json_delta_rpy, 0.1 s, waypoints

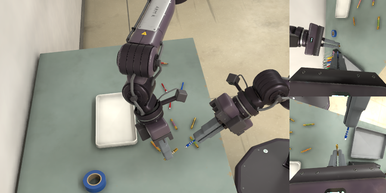R 607 -195 114, -3 34 -94, 49 82 28, 5. L 546 -135 165, 65 -49 -58, -45 37 -82, 3. Camera 1111 234 955, -52 -50 -69, -65 76 -7

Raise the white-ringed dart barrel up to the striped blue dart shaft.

{"right": {"position": {"x": -2.1, "y": 11.1, "z": 10.8}, "rotation": {"roll": 2.1, "pitch": 6.3, "yaw": -12.6}, "grip": 0.00}, "left": {"position": {"x": -0.3, "y": -0.3, "z": -0.9}, "rotation": {"roll": -0.4, "pitch": -0.3, "yaw": -0.7}}}
